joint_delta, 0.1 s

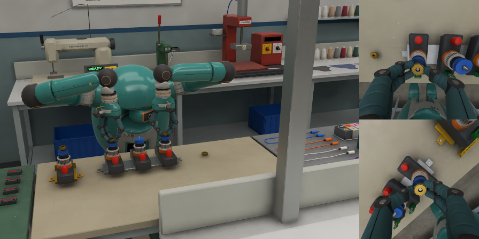R joints 117 69 -61 111 107 -102 -150, 455 -160 135, -1 0 -100, -74 -68 0, 18, tips 0 -17 146, 12 17 146, -12 19 147. L joints 131 53 -75 104 -70 94 -11, 453 47 135, 0 0 -100, -3 -100 0, 18, tips 0 17 145, 12 -18 146, -12 -18 146. Torso joints 368. Base. Camera 1867 -319 688, -90 28 -33, 30 96 -1

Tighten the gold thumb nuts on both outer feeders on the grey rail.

R508504489501504507498485t500515494i500490496m500489496 L479495529501488518243486t500478490i500518494m500515494 B500500500
